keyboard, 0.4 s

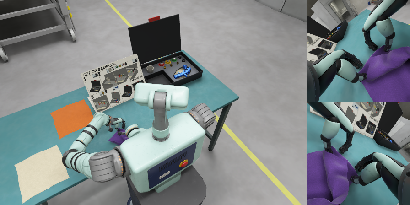R -139 1166 767, -18 98 6, 22 -2 97, 24, tips 13 21 104, 18 58 105, 4 58 105. L -217 1165 804, 15 98 -11, -65 1 -76, 24, tips 13 -21 104, 18 -57 106, 4 -58 105. Base. Camera 1180, 0 75 66, 100 0 0

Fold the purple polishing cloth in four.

R> a2 f1 s3 x24 thumb 1 13 -4 index 0 -9 -2 middle 0 -6 -1 L> a1 s3 x7 thumb -1 1 0 index 0 1 0 middle 0 2 0
